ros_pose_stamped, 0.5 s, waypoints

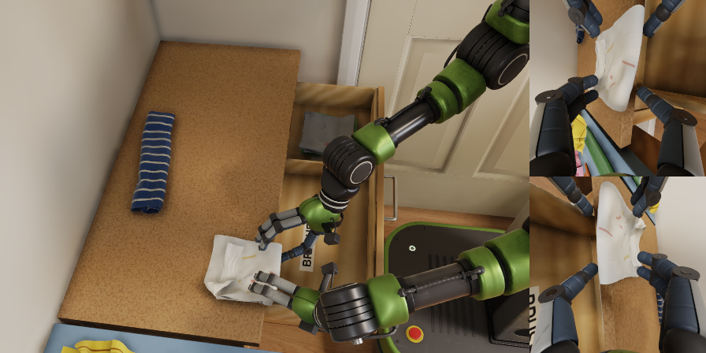R 536 177 778, 73 50 -46, 54 0 84, 54, tips 0 -36 145, 12 35 147, -12 35 147. L 534 267 778, 78 -38 -50, -54 1 -84, 54, tips 0 36 145, 12 -35 147, -12 -35 147. Base. Camera 464 633 1697, 10 -56 -82, -99 -14 -3
right_pose: {position: {x: 0.5359, y: 0.1767, z: 0.7777}, orientation: {x: 0.512, y: 0.685, z: 0.490, w: 0.168}}
right_gripper: {position: 0.0540}
right_thumb: {thumb_x: 0.0000, thumb_y: -0.0363, thumb_z: 0.1454}
right_index: {index_x: 0.0115, index_y: 0.0349, index_z: 0.1468}
right_middle: {middle_x: -0.0115, middle_y: 0.0347, middle_z: 0.1471}
left_pose: {position: {x: 0.5341, y: 0.2670, z: 0.7779}, orientation: {x: -0.539, y: 0.677, z: -0.453, w: 0.215}}
left_gripper: {position: 0.0537}
left_thumb: {thumb_x: 0.0000, thumb_y: 0.0359, thumb_z: 0.1454}
left_index: {index_x: 0.0115, index_y: -0.0350, index_z: 0.1466}
left_middle: {middle_x: -0.0115, middle_y: -0.0348, middle_z: 0.1467}
base: {forward: 0.0000, left: 0.0000, turn_left: 0.000}

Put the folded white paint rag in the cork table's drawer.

right_pose: {position: {x: 0.5433, y: 0.1768, z: 0.7780}, orientation: {x: 0.512, y: 0.685, z: 0.490, w: 0.169}}
right_gripper: {position: 0.0523}
right_thumb: {thumb_x: 0.0000, thumb_y: -0.0339, thumb_z: 0.1454}
right_index: {index_x: 0.0115, index_y: 0.0325, index_z: 0.1468}
right_middle: {middle_x: -0.0115, middle_y: 0.0317, middle_z: 0.1471}
left_pose: {position: {x: 0.5418, y: 0.2667, z: 0.7786}, orientation: {x: -0.539, y: 0.676, z: -0.453, w: 0.216}}
left_gripper: {position: 0.0524}
left_thumb: {thumb_x: 0.0000, thumb_y: 0.0336, thumb_z: 0.1454}
left_index: {index_x: 0.0115, index_y: -0.0325, index_z: 0.1466}
left_middle: {middle_x: -0.0115, middle_y: -0.0325, middle_z: 0.1468}
base: {forward: 0.0004, left: -0.0001, turn_left: 0.000}
